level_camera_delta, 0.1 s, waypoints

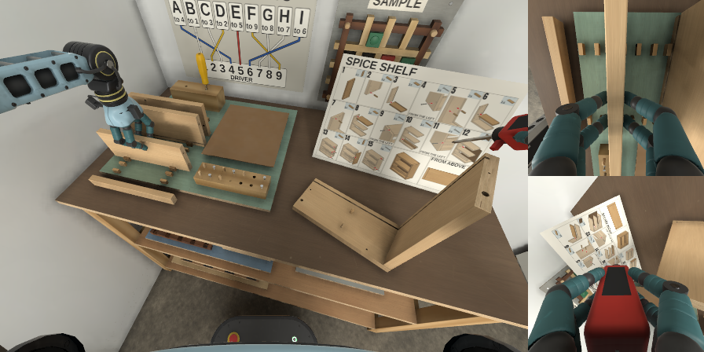R 401 197 235, 0 76 64, -64 49 -59, 29, tips 19 -22 129, 19 24 130, -19 26 130, -19 -25 130. L -351 419 450, 0 100 0, 25 0 97, 10, tips 19 13 130, 19 -13 131, -19 -13 131, -19 13 131. Base. Head 0 52. Camera 518, 0 79 61, 100 0 0

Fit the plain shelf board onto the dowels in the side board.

R500500500500499500486t499535481i501448456m501446455r501553457 L500498500500500499490t500464472i500551448m500549451r500450449 B500501500 E499500
